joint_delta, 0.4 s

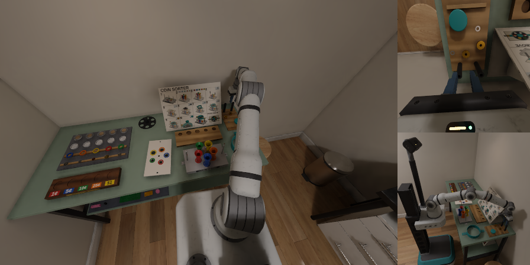R joints 19 63 46 3 66 -26, 777 -235 126, 9 2 -100, -10 99 1, 28. Torso joints 522. Base. Camera 0 139 748, 63 -9 -77, -14 -99 0

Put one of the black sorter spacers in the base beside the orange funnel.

R505544412498539505500 B500500500
